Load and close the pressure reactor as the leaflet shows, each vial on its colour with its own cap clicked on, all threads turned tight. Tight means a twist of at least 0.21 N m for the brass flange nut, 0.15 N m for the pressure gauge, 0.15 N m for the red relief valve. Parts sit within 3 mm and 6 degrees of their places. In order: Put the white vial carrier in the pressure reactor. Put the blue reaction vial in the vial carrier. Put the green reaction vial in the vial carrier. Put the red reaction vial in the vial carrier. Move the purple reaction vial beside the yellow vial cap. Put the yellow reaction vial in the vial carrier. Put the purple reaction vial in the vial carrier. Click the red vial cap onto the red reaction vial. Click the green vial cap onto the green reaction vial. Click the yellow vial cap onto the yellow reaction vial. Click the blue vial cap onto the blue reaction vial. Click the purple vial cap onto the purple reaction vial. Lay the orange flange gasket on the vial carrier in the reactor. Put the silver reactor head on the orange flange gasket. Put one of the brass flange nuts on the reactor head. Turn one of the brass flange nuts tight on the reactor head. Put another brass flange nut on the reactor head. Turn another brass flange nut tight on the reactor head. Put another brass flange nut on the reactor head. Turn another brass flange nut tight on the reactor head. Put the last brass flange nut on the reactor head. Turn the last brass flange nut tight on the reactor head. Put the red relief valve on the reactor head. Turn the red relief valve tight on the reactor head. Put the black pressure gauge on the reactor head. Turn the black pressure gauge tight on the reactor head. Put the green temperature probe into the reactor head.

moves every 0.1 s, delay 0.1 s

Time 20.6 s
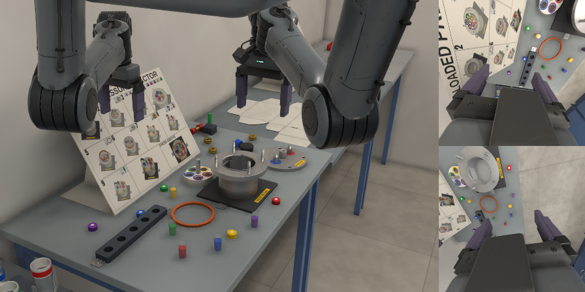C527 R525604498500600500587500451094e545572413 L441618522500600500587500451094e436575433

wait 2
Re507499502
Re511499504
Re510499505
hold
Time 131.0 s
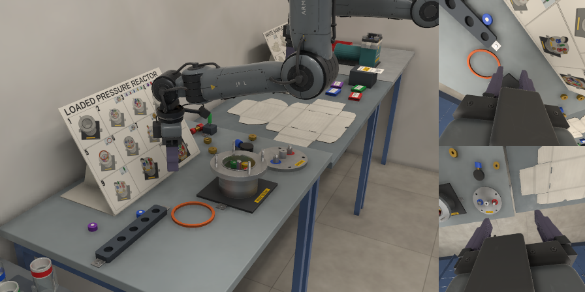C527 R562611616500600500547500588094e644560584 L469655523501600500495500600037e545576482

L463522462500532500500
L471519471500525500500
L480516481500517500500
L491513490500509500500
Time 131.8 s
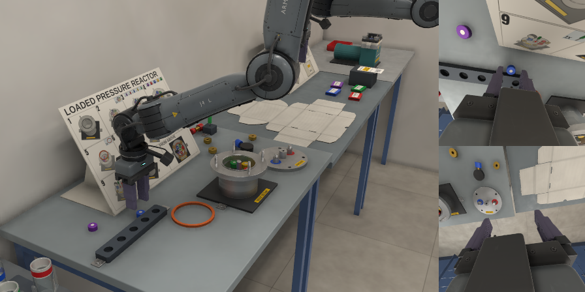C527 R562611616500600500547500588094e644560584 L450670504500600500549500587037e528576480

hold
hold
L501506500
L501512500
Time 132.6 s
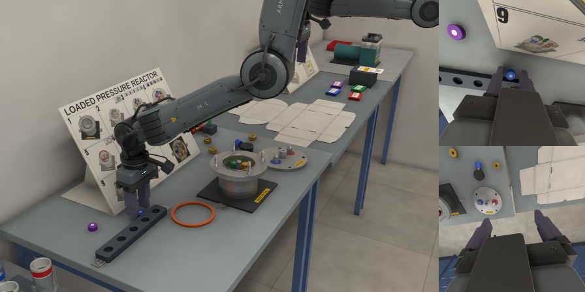C527 R562611616500600500547500588094e644560584 L451676504500600500549500587037e525575480

hold
hold
L500500500499500500478
hold
hold
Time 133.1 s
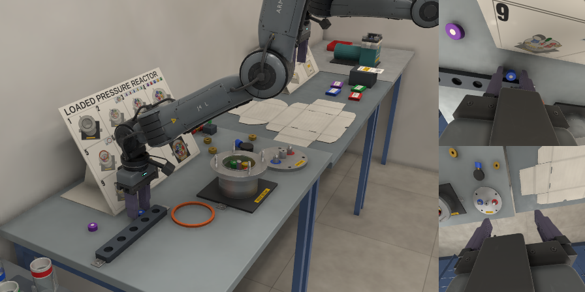C527 R562611616500600500547500588094e644560584 L451676504500600500549500587037e525575480

hold
hold
hold
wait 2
L500492500
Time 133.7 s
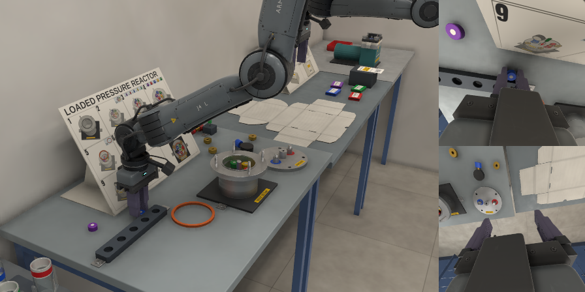C527 R562611616500600500547500588094e644560584 L451676504500600499549501587021e525575480

L501483501500502500500
L507476504500509500500
L515471508500519500500
L528471514500533499500
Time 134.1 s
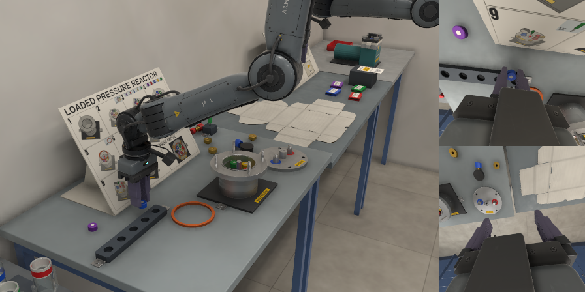C527 R562611616500600500547500588094e644560584 L453668506500600499557501582021e529576478

L538474519500545499500
L542476521500550499500
L542476521500551499500
L542476521500552499500
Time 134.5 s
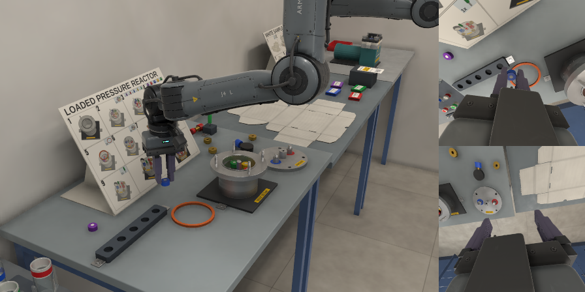C527 R562611616500600500547500588094e644560584 L469656514500600499596501528021e540575471

L542476522500552499500
L543476522500552499500
L542477522500551499500
L542482522500551499500
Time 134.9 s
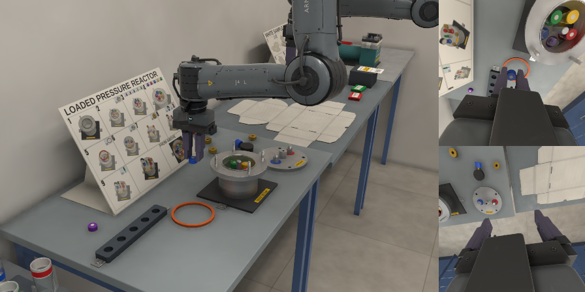C527 R562611616500600500547500588094e644560584 L487645523499600499587500451021e546574465

L542488522500551499500
L538499520500548499500
L533509518500541499500
L523517511500527499500
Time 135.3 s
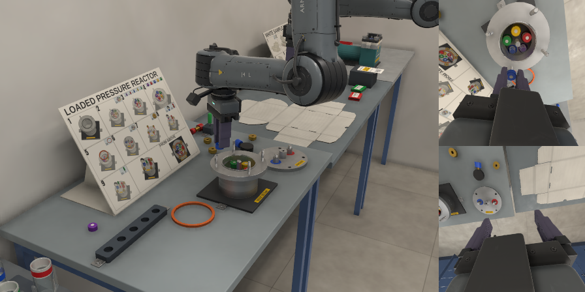C527 R562611616500600500547500588094e644560585 L505642533499600499532500405021e545573463

L513521505500514499500
L505518501501506499500
L501512500501502499500
L500507499
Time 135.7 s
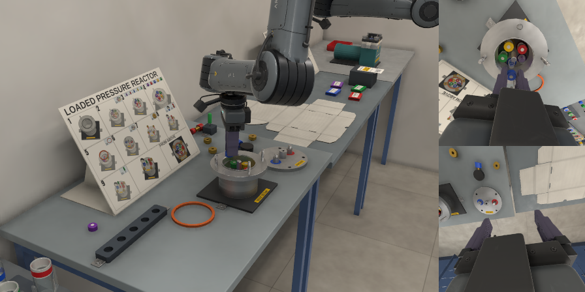C527 R562611616500600500547500588094e644560585 L510648535500600500512500401021e529572457

L500504500
hold
hold
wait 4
L500506500
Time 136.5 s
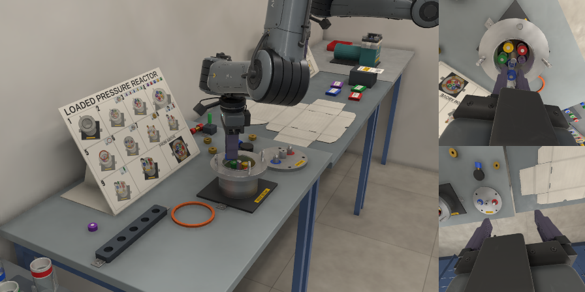C527 R562611616500600500547500588094e644560584 L510650535500600500512500401021e527571456

L500512500
L499515499500500501500
L500515500
L500512499
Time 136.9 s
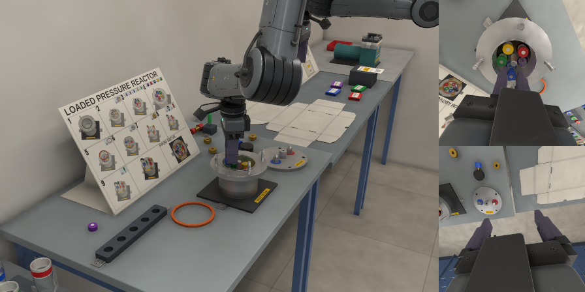C527 R562611616500600500547500588094e644560584 L510655535500600500512500401021e523570456

L500507500
L500504500
L500502500
L500501500
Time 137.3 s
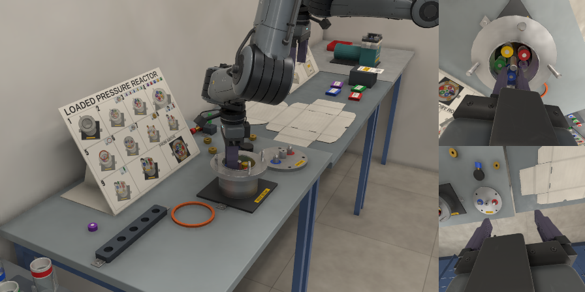C527 R562611616500600500547500588094e644560584 L510659535500600500512500401021e520570456

hold
hold
L500501500499500500510
L500501500499500500505
hold
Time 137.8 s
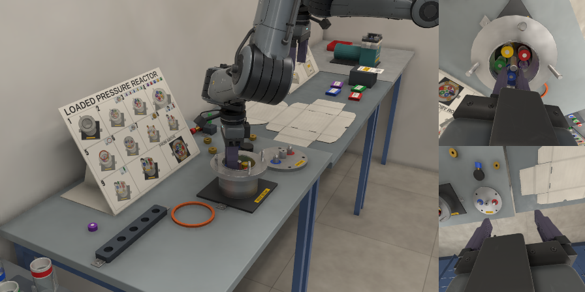C527 R562611616500600500547500588094e644560584 L509659535499600500512500401021e520570456

hold
L500499502
L500496501
L500495499500500500480
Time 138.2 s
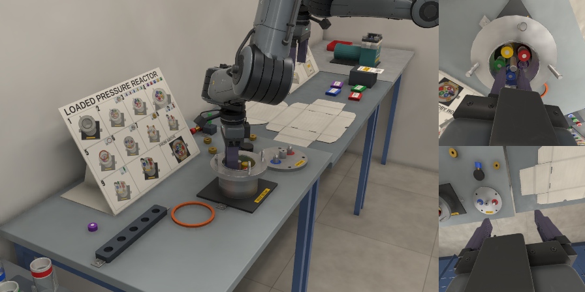C527 R562611617500600500547500588094e644560584 L509659535499600499512499401026e520570456

L498497499
L497500500
hold
L499500500
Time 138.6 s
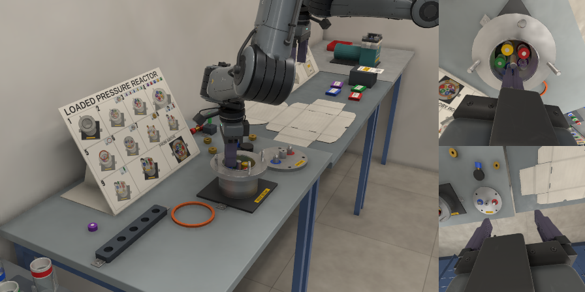C527 R562611616500600500547500588094e644560584 L509658535499600499512499401003e521570456

hold
L499501500
L500505500
L500508500
L500509500
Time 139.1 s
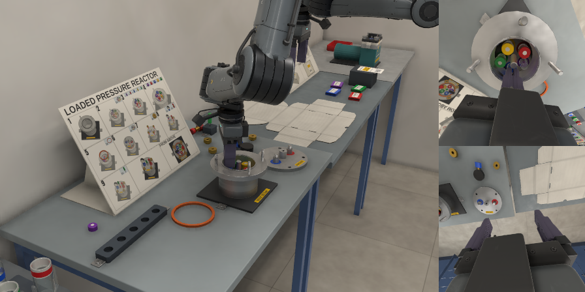C527 R562611616500600500547500588094e644560584 L508658535499600499512499401003e520570456

L500512499
L500514499
L500516499
hold
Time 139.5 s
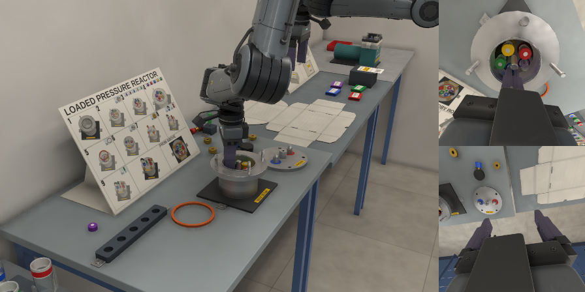C527 R562611616500600500547500588094e644560584 L508659535499600500512500401003e519570457

hold
L501500502500500500500
hold
R500499500
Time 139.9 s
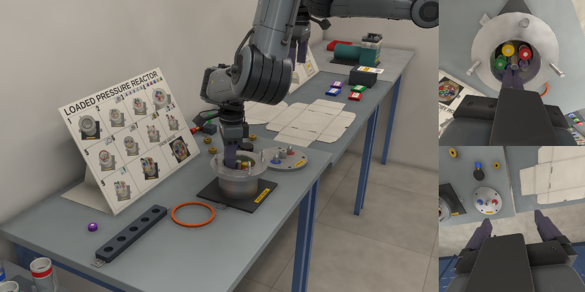C527 R562612617500600500547500588094e644560584 L509659535499600499512500401003e520570457

hold
hold
L499493499
L498484499500499500535
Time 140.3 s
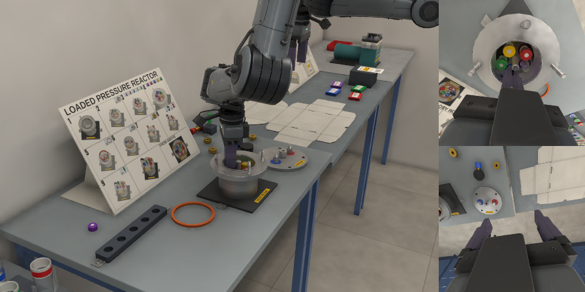C527 R562611616500600500547500588094e644560585 L509659535499600499511500401003e519570457

L495473498500494500500
L490466495500486500500
L478470488500472500500
L467479482500459500500
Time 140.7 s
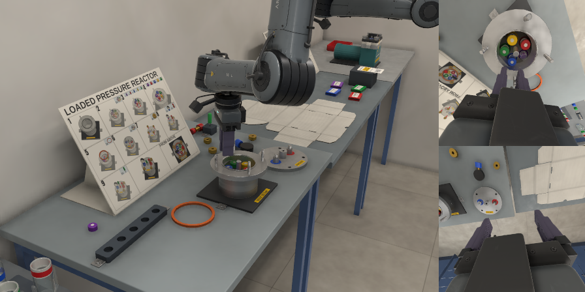C527 R562611616500600500547500588094e644560584 L506648534499600500522500402023e530572458

L462492477500451500500
L461501476500448500500
L459506475500448501500
L459510477500448501500
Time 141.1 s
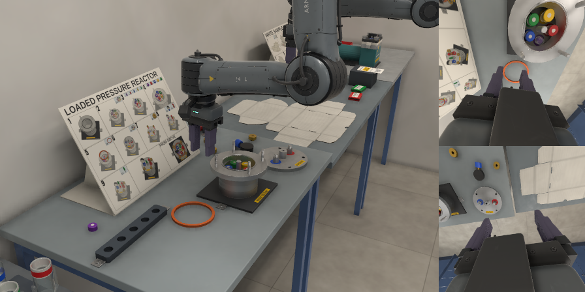C527 R562611616500600500547500588094e644560584 L488643524500600500585500448038e546574466

L458511477500448500500
L458510478500448500500
L459511478500448501500
L459511477500448501500
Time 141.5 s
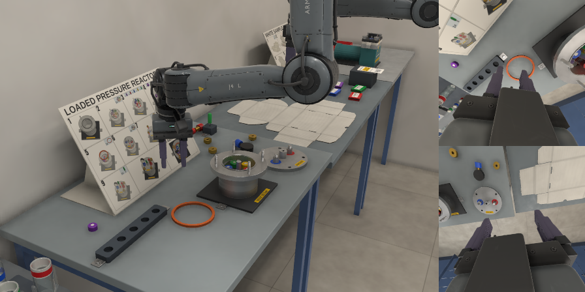C527 R562611616500600500547500588094e644560584 L470648514500600500597500525038e545575472

L459510476500447500500
L459510477500448500500
L459511478500448501500
L458511477499448501500
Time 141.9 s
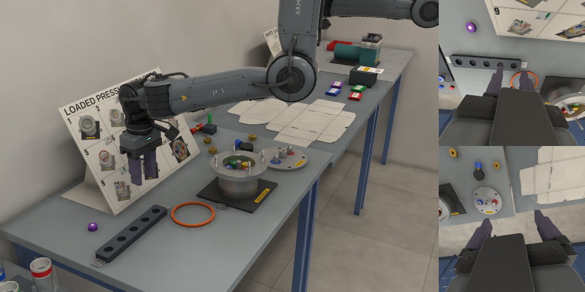C527 R562611616500600500547500588094e644560584 L453653503500600501549499587038e537576478

L459512477499448500500
L458514478500448500500
L460519478500449500500
L462521479499453501500
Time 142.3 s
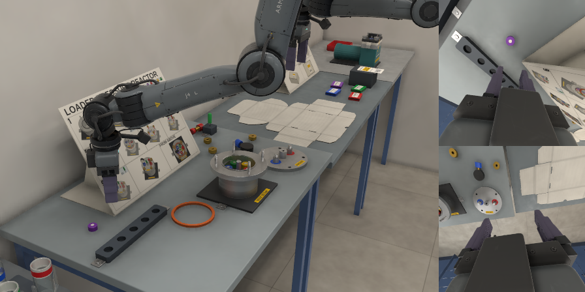C527 R562611616500600500547500588094e644560584 L435660493501600501472499596038e522575484

L471520483499464501500
L480517489500475501500
L490513494500487500500
L496509498499496500500
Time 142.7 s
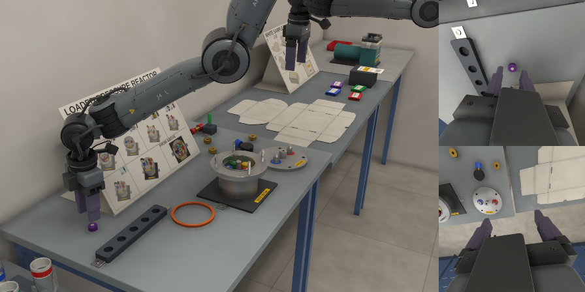C527 R562611616500600500547500588094e644560584 L424668487500600501430499571038e504569488

L499506500
L500504500
hold
hold
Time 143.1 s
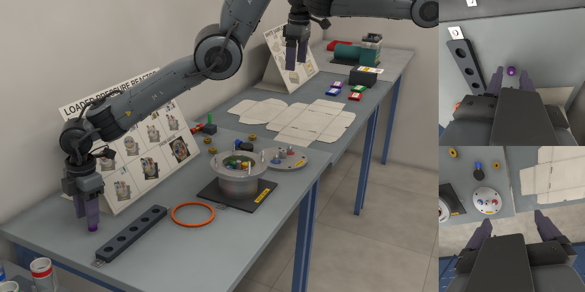C527 R562611616500600500547500588094e644560584 L423670487500600500429500570038e500568488

hold
L501506502500499500500
L502512503
L501512502
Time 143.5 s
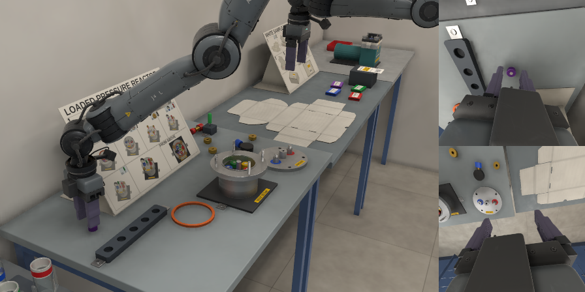C527 R562611616500600500547500588094e644560584 L423672487500600500428500569038e499567488

L500510500
L500507500
hold
L500501500
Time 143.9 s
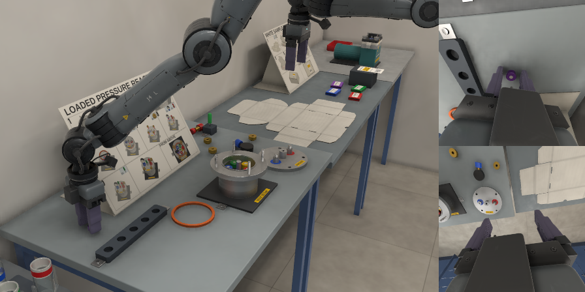C527 R562611616500600500547500588094e644560584 L424676488500600500428500569038e494565488

L500501500500500500478
hold
hold
hold
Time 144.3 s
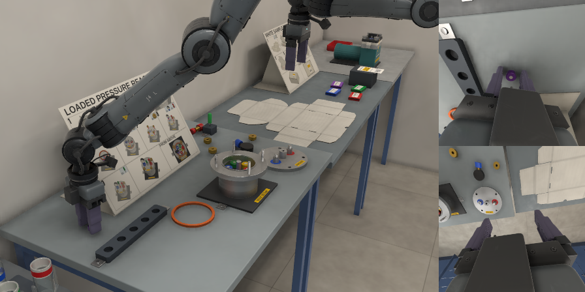C527 R562611616500600500547500588094e644560584 L424677488500600500428500569038e494564488

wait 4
L500500500500500500494
hold
hold
L500492500
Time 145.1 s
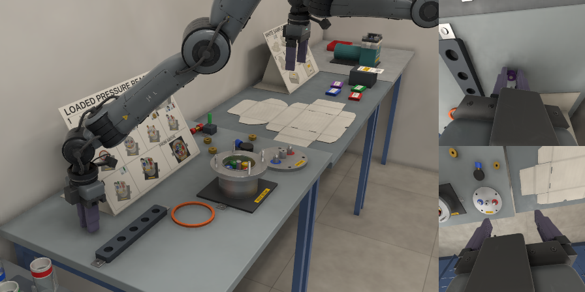C527 R562611616500600500547500588094e644560584 L424677488500600500428500569021e494564488

L502484500500501500500
L511477505500508500500
L520472510500516500500
L532473515500525500500
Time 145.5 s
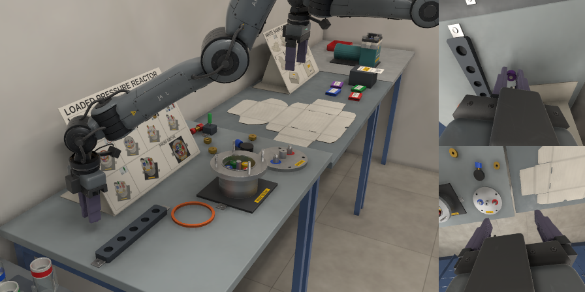C527 R562611616500600500547500588094e644560585 L426668489500600500434500575021e503569489

L543478520500535500500
L551481524500541499500
L553483526500542499500
L552484526500543500500
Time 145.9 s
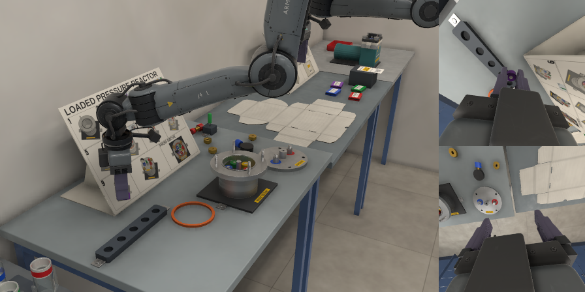C527 R562611616500600500547500588094e644560585 L443659497499600500474500597021e528576485

L553484525500543500500
L553484525500543499500
L552484525500543499500
L552483525500543499500
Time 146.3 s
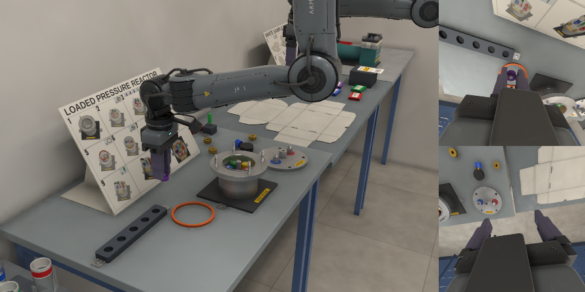C527 R562611616500600500547500588094e644560584 L469650509499600500545501589021e548575476

L553484525500543499500
L553486525500543499500
L554489526500544499500
L552495526501543499500
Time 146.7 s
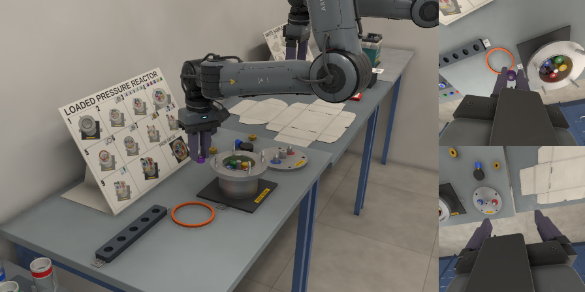C527 R562611616500600500547500588094e644560584 L489644519499600500586501550021e557571464

L550503524501541499500
L541510519500534500500
L527515512500522500500
L515517506500512499500
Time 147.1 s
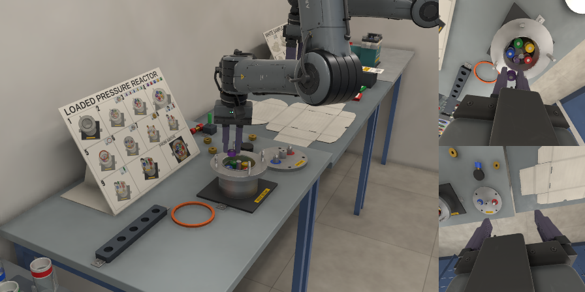C527 R562611616500600500547500588094e644560584 L511645530499600500599501489021e549569452

L507514502500506499500
L502509500
L500505499
L500503500
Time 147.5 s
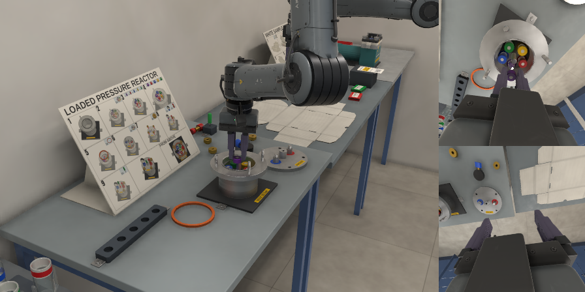C527 R562611616500600500547500588094e644560585 L514650531500600500598500482021e543569450

hold
hold
hold
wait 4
L500505500
